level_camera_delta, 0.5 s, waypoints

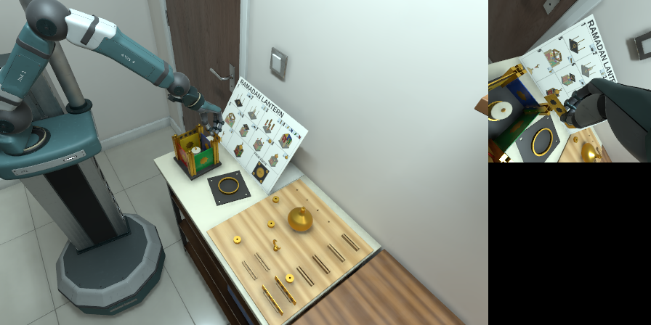R -95 743 843, 11 94 -31, 77 12 63, 0, tips 15 41 124, 24 54 125, 6 55 125. Base. Camera 943, 2 73 68, 100 -3 0

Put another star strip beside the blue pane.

R500500499t501510496i499494498m499495498 B423501485
